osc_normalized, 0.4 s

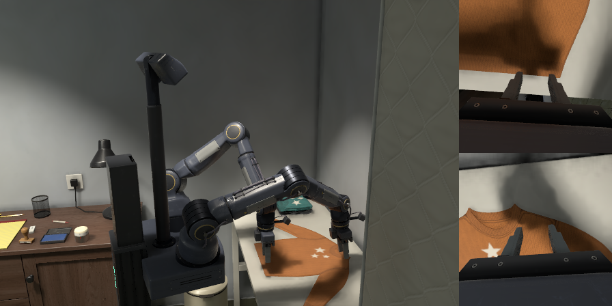R 663 -187 814, 14 -4 -99, -25 -97 0, 45. L 361 -95 818, 2 0 -100, -25 -97 -1, 45. Base. Camera -303 -1446 1702, 34 89 -29, 93 -36 -3

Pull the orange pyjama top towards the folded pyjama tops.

[0.015, -0.012, -0.078, 0.004, 0.006, -0.010, 0.18, -0.018, -0.071, -0.099, 0.004, 0.028, 0.000, 0.18, 0.000, 0.000, 0.000]
